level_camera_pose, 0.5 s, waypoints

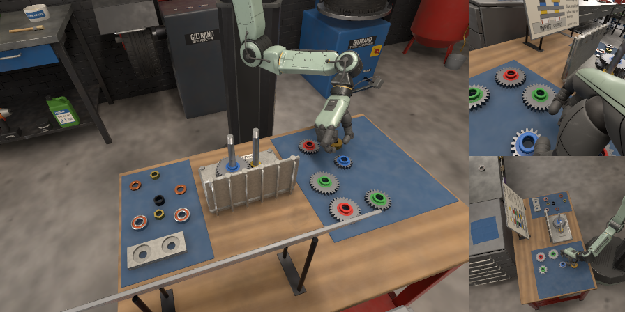R 304 604 623, 25 91 -33, -80 0 -60, 24, tips 22 26 129, 22 87 131, 8 52 89, -13 48 80. Base. Camera 666, -4 70 71, 100 6 0
R576651406525591467420500440024t500500500i500500500m500500500r500500500 B500500500

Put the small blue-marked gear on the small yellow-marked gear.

R579653406525591468420501440024t500500499r500499500
